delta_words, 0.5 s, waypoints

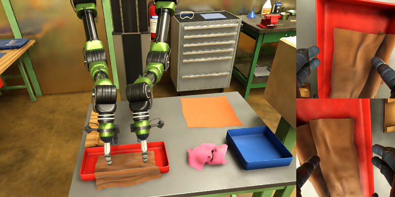R -172 643 623, 0 100 5, 0 -5 100, 88, tips 0 -53 146, 12 52 147, -12 52 147. L -44 644 631, 0 100 5, 13 5 -99, 88, tips 0 53 145, 12 -52 147, -12 -52 147. Base. Camera 1560, -2 54 84, 100 4 0

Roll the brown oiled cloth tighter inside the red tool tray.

R right 5 up 3 away 1 tipaway 1 open 18t500490499i500509499m500509499 L up 2 away 6 tipaway 1 open 18t500510500i500491500m500490500 B500500500
